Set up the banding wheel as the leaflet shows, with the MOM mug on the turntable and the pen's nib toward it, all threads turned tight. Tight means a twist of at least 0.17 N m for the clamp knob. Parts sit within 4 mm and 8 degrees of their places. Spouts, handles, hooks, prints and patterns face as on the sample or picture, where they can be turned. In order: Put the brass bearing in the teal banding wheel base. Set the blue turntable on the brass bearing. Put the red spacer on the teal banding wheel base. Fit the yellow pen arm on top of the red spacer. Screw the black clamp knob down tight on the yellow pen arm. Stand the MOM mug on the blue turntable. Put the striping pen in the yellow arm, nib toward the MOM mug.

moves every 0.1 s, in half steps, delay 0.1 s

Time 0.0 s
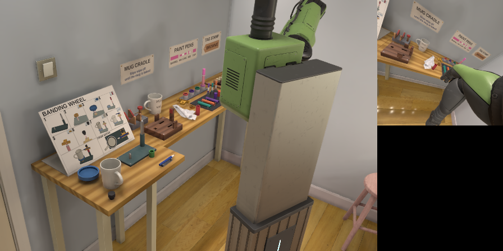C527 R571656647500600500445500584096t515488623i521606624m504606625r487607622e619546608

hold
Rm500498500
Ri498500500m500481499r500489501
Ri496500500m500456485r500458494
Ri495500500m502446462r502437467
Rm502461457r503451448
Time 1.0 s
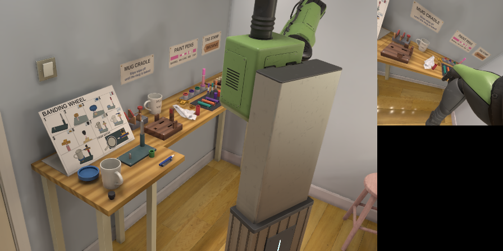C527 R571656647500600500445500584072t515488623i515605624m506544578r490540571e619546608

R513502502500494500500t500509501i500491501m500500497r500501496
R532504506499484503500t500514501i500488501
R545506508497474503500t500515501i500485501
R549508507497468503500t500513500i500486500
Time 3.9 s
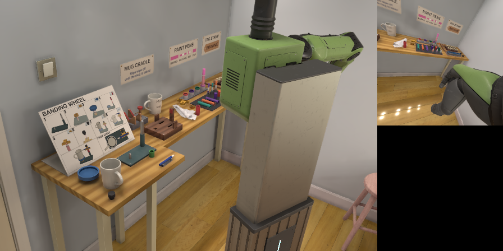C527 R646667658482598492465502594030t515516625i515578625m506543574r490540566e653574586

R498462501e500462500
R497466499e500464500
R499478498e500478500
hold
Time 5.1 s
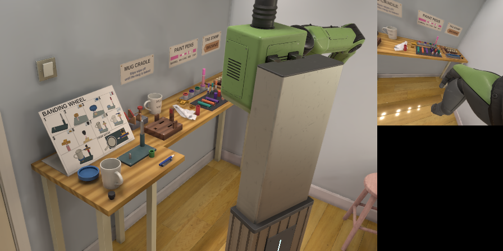C527 R645659659482598492464501593030t515516625i515578625m506543574r490540566e653566586

B500500524
B500500530
R496500501 B500500534
B500500540
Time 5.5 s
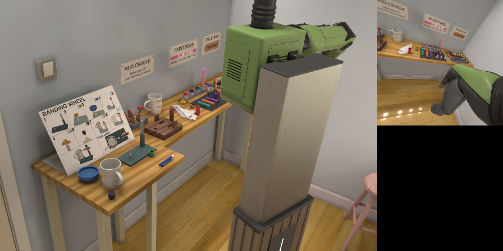C527 R632659665483598490458501591030t515516625i515578625m506543574r490540566e646566592

B500500545
B500500550
B500500555
R497498499 B500500559
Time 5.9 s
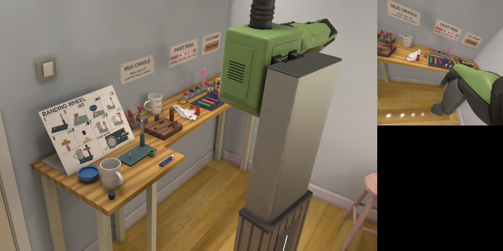C527 R608659673484598488446501584030t515516625i515578625m506543574r490540566e633566603

B500500563
B500500567
B500500571
B500500574
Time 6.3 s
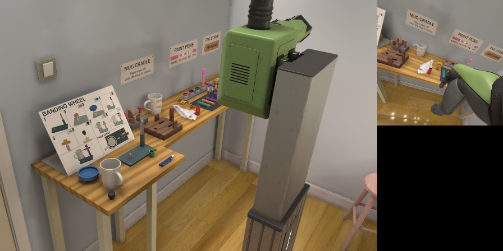C527 R573659679487598485430502572030t515516625i515578625m506543574r490540566e612566614

R497500499 B500500578
B500500580
B500500582
B500500583
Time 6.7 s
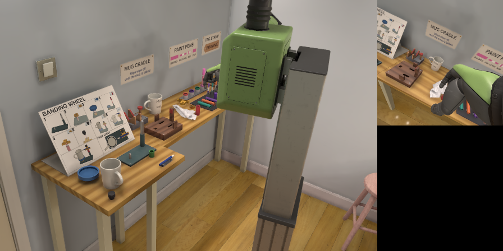C527 R530659677491598483416502554030t515516625i515578625m506543574r490540566e584566623

B500500586
B500500587
B500500588
B500500588
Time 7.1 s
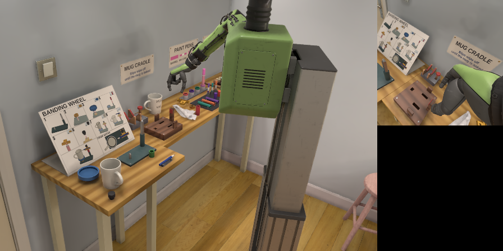C527 R485659664495598481405502531030t515516625i515578625m506543574r490540566e551566625

B500500589
B500500588
B500500587
B500500585
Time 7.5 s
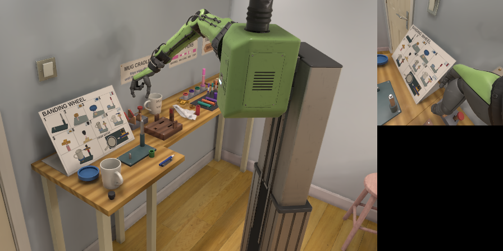C527 R444659639501598480400502505030t515516625i515578625m506543574r490540566e518566618

B500500584
B500500582
B500500580
B500500577
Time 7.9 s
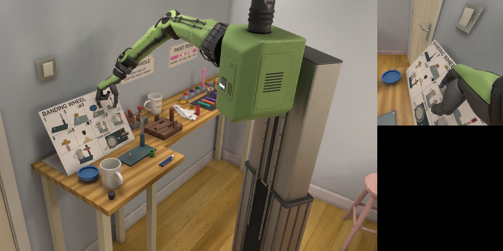C527 R413659606505598481402502481030t515516625i515578625m506543574r490540566e489566604

B500500574
B500500570
B500500567
B500500562
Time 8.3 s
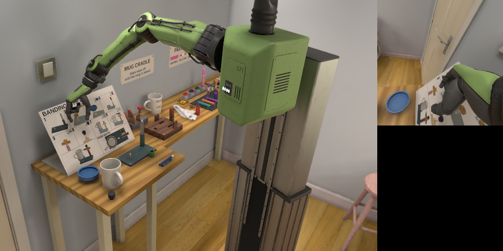C527 R393659572509598483408502460030t515516625i515578625m506543574r490540566e467566586

B500500558
R501498502 B500500553
B500500549
B500500544
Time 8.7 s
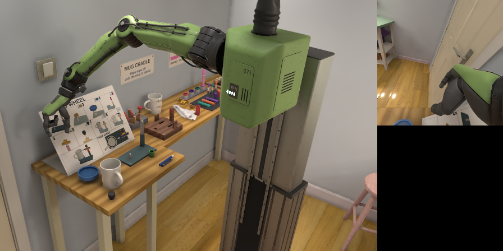C527 R382659543512598485416502445030t515516625i515578625m506543574r490540566e452566568

B500500538
R503500501 B500500533
B500500528
R501500502 B500500522
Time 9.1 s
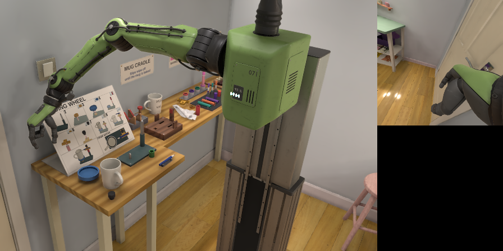C527 R378659523514598486423502436030t515516625i515578625m506543574r490540566e445566555

B500500515
R501500502 B500500510
hold
B497500501
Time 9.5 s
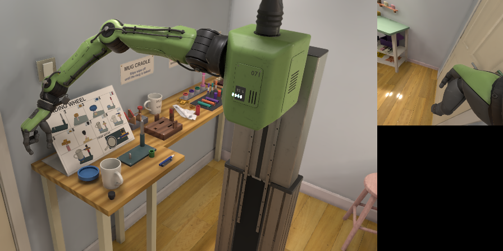C527 R377659516514598487426502433030t515516625i515578625m506543574r490540566e442566549

B490500499
B481500500
B473500500
B465500500
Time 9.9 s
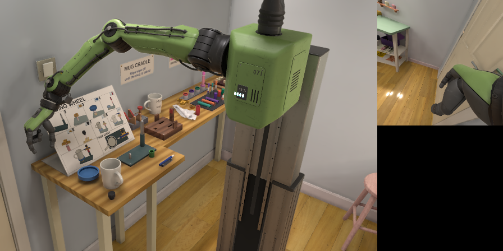C527 R380659520514598487426502433030t515516625i515578625m506543574r490540566e444566552

B458500499
B452500499
B446500500
B441500500
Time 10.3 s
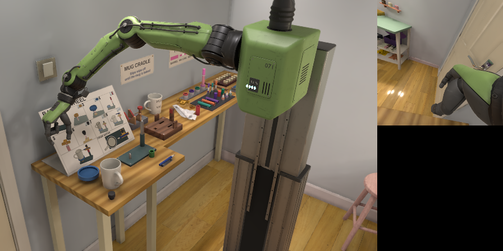C527 R391659535514598487426502433030t515516625i515578625m506543574r490540566e454566566

B437500500
B433500500
B430500500
B428500500
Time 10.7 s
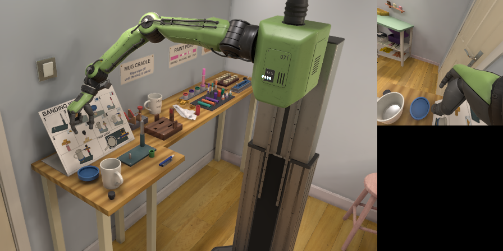C527 R407659558514598487426502433030t515516625i515578625m506543574r490540566e469566588

R501498502 B428500499
B427500499
B428500500
B430500500
